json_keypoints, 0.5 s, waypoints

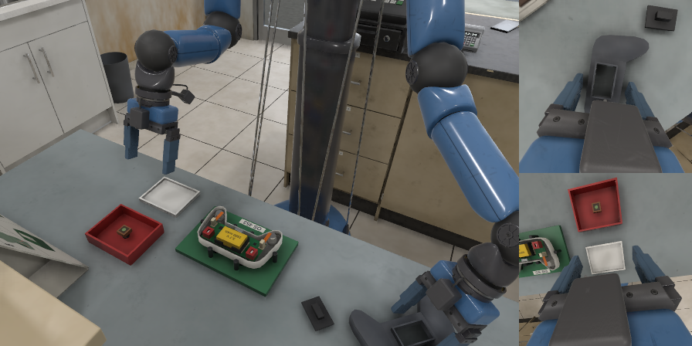R 506 -144 987, 34 0 -94, 0 -100 0, 94. L 545 441 883, 34 -33 -88, -71 -71 0, 80. Base. Camera 934 371 1472, -67 -38 -64, -50 87 0
{"right": {"points": [465.2, -144.5, 1099.6, 505.8, -87.3, 986.8, 506.3, -201.3, 986.7]}, "left": {"points": [504.2, 480.3, 988.6, 509.3, 405.2, 882.7, 579.8, 475.8, 883.0]}, "base": [0.0, 0.0, 0.000]}

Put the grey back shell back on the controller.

{"right": {"points": [465.1, -144.7, 1099.6, 505.8, -87.4, 986.8, 506.2, -201.4, 986.7]}, "left": {"points": [503.6, 480.9, 989.5, 528.3, 425.5, 883.6, 559.8, 457.0, 883.7]}, "base": [-0.1, -0.1, 0.000]}
